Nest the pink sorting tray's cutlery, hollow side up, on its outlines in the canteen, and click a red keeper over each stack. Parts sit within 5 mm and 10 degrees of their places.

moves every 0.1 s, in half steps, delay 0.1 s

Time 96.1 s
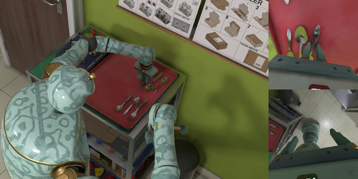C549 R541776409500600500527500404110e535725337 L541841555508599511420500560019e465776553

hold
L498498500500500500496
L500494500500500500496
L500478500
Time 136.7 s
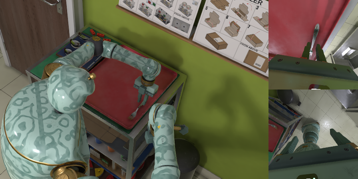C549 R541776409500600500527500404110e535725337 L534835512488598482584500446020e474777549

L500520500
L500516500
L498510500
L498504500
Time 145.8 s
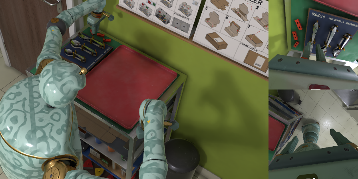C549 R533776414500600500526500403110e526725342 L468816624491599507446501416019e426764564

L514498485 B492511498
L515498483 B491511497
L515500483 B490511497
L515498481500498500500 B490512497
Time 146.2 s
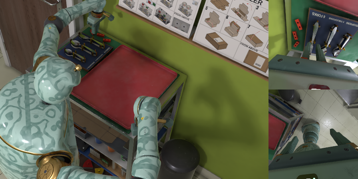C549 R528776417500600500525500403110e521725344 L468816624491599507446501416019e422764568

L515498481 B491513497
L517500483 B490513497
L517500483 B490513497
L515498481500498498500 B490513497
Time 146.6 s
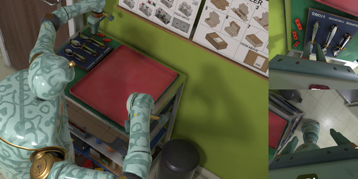C549 R522776420500600500524500403110e514725348 L468816624491599507446501416019e418764572

L517498481 B490513497
L519500480500498500500 B489513496
L519500480 B489513496
L517498481 B490513497
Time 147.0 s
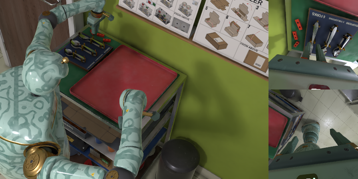C549 R516776424500600500523500403110e508725351 L468816623491599507447501415019e414764577

L517498481 B490513497
L517500483500498500500 B489513497
L517500481 B489513497
L515498481 B490513497
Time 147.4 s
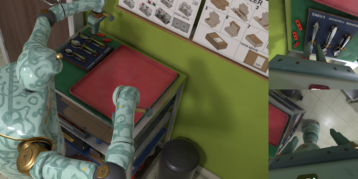C549 R511776427500600500522500402110e501725355 L468816623491599507446501416019e411765581

L515500483500498500500e506492501 B491512497
L517500483e506494499 B491512497
L515498483 B490512497
L513500483 B490512497
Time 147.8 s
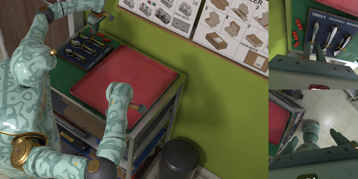C549 R505776431500600500521500402110e495725359 L468816623491599507447501415019e408764586

L513500483500498500500 B491511497
L513500483 B492510497
L513498483 B492510497
L512498486 B493510498
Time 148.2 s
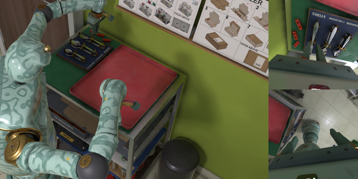C549 R500776434501600500520500402110e489725362 L467816623491599507447501415019e406765590

L510500488 B493509498
L510500488500498500500 B493508498
L510498488 B494508498
L510498488 B495507498
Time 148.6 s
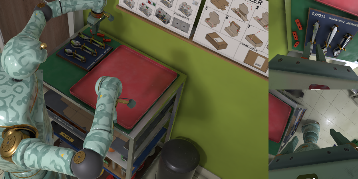C549 R496776437501600500519500402110e484725365 L467816623491599507447501416019e405765593

L508500490 B495506498
L507500493 B495506499
L507498493 B496505499
L505498495 B496504499
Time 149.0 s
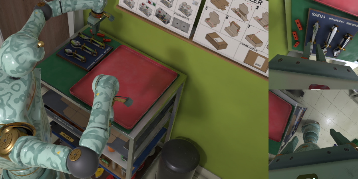C549 R493776438500600500519500402110e481725367 L467816623491599507446501416019e404766595

L505498493 B497504499
B498503499
L502500498500498498500 B499502500
hold
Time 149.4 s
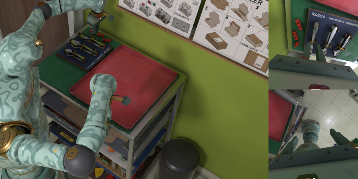C549 R491776439501600500519500402110e479725368 L467816623491599507446501416019e404766596

L500498498500500500500
hold
hold
hold
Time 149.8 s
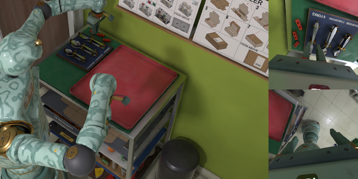C549 R491776440500600500519500402110e479725368 L467816623491599507447501415019e404766597

L515500514499494494508
L533502529497484484500
L554518539493468469500
L565536548490456455500
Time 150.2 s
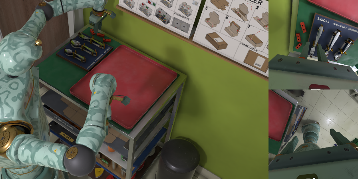C549 R491776440501600500519500402110e479725368 L474818629503600503459504409027e407767596

L553562537485452450500
L534576522484454452500
L516564511488466466500
L505542505493482481500
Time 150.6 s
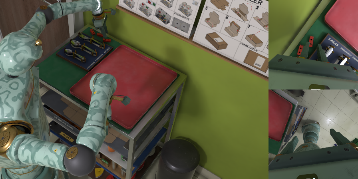C549 R491776440501600500519500402110e479725368 L483831634532595498488502401027e406771596

L502522502496492490500
hold
hold
hold
L503506504
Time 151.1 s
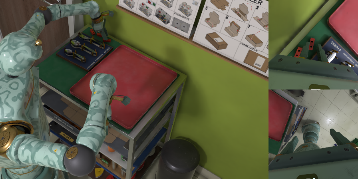C549 R491776440501600500519500402110e479725368 L483835635538593498494500400027e403773596

L507514507500502502500
L505520505
L500524502
L498522500
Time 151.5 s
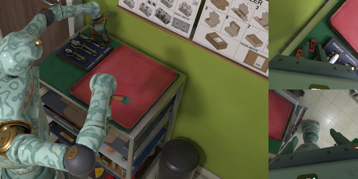C549 R491776440500600500519500402110e479725368 L485838636537593498493500400027e406774595

L498514500
L500506498
L500502498500500500481
hold
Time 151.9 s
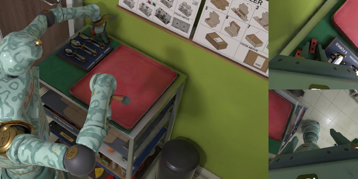C549 R491776440501600500519500402110e479725368 L485841636537593498493500400027e407776595

hold
hold
L500496500
L500476500500498500500
L498452498500492500500
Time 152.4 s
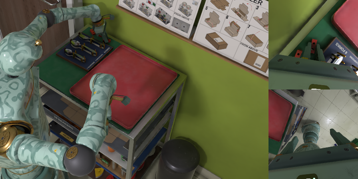C549 R491776440501600500519500402110e479725368 L485841636537593498493500400015e407776595

L489428498499466504500
L479414496499436508500
L457424485501418508500
L436448473503410504500
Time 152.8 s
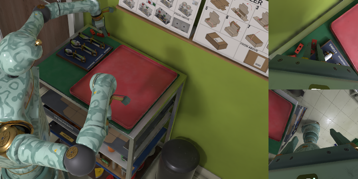C549 R491776440500600500519500402110e479725368 L482827635534594507519500402015e401769597

L425476466504412497500
L423500465505420495500
L442518471503442495500
L464526482501464496500
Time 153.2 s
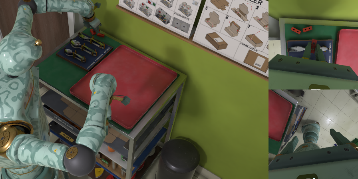C549 R491776440500600500519500402110e479725368 L467821628523593528575501434015e385760597

L482520491
L495506497500496500500
hold
hold
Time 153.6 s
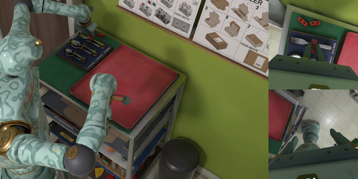C549 R491776440500600500519500402110e479725368 L462825626520593532585500447015e382758596

L500504502
L501510504498500498500
L500512502
L498510500
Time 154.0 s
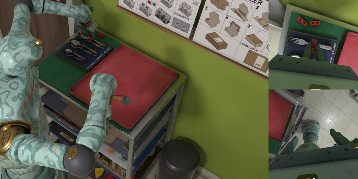C549 R491776440501600500519500402110e479725368 L463826626520593531585499447015e382758596

L498510500
L500512500
L500514500
L500518502
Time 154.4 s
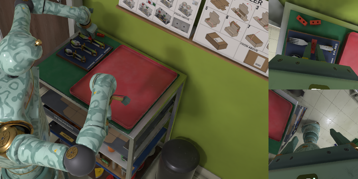C549 R491776440501600500519500402110e479725368 L462829626520593531585499447015e383759596

L500522502
L501528504
L501528504
hold
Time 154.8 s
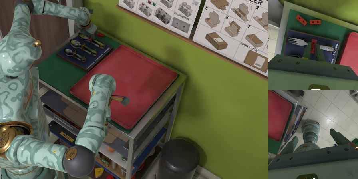C549 R491776439501600500519500402110e479725368 L463829626521592532585499447015e383759596

L500516502
L498504500
L498498500
L498494498
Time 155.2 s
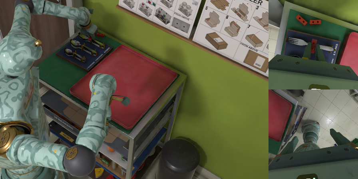C549 R491776440500600500519500402110e479725368 L463829626521593531585499447015e383759596

hold
hold
hold
L498498498500500500500
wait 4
